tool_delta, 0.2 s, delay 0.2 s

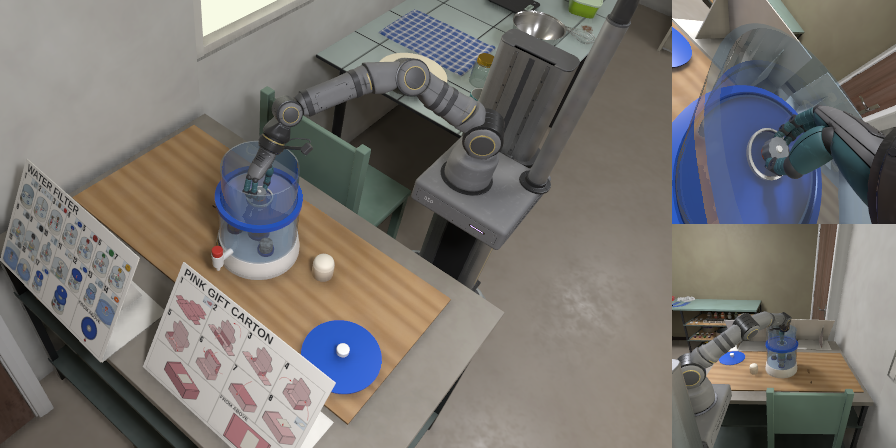R -68 1087 1037, 1 100 0, -63 1 -78, 25, tips 12 19 104, 20 56 105, 6 57 105. Base. Camera 1317, 9 75 66, 99 -11 0

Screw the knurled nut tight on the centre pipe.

R499498501501500613485t502516496i499493498m500492497 B500500500
